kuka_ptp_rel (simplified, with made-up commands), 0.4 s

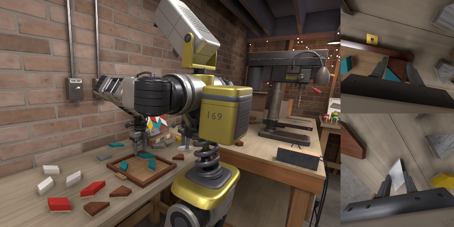R joints 81 81 -116 129 -115 65 -15, 277 -316 32, 0 0 -100, 94 -35 0, 33. L joints 92 -8 -123 73 -78 59 78, 417 -73 32, 0 0 -100, 1 -100 0, 53. Torso joints 476. Base. Camera -266 553 439, 60 -78 -20, -79 -62 4

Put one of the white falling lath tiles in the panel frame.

R: PTP_REL {A1 3.65, A2 2.62, A3 4.10, A4 4.00, A5 5.06, A6 6.28, A7 -1.11}
R: GRIP(28.1)
L: PTP_REL {A1 3.15, A2 1.99, A3 1.60, A4 3.30, A5 0.97, A6 1.50, A7 -0.59}
